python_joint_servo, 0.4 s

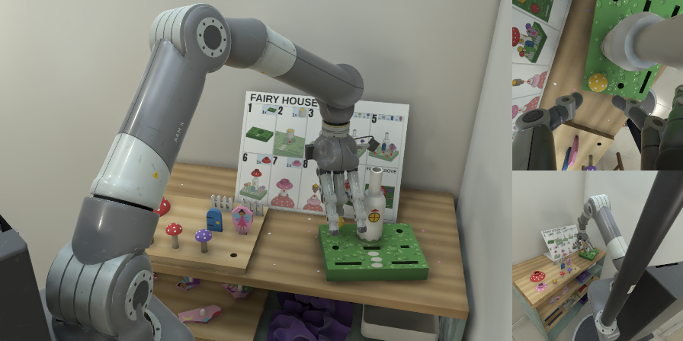R joints -28 41 -26 85 -2 71 100, 665 98 117, -3 -4 -100, -52 -85 5, 47, tips 0 -36 176, 30 121 161, 0 34 178, -30 120 161. Torso joints 771. Camera -173 -591 828, 57 65 -50, 75 -66 0
arm.servo_j([-0.487, 0.717, -0.460, 1.477, -0.043, 1.242, 1.740])
arm.gripper.move(0.047)
arm.move_thumb(0.000, -0.036, 0.176)
arm.move_index(0.030, 0.121, 0.161)
arm.move_middle(0.000, 0.034, 0.178)
arm.move_ring(-0.030, 0.120, 0.161)
torso.move(0.771)

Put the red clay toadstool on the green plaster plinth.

arm.servo_j([-0.647, 0.542, -0.440, 1.704, -0.088, 1.193, 1.760])
arm.move_thumb(0.000, -0.037, 0.176)
arm.move_index(0.030, 0.124, 0.158)
arm.move_ring(-0.030, 0.123, 0.158)
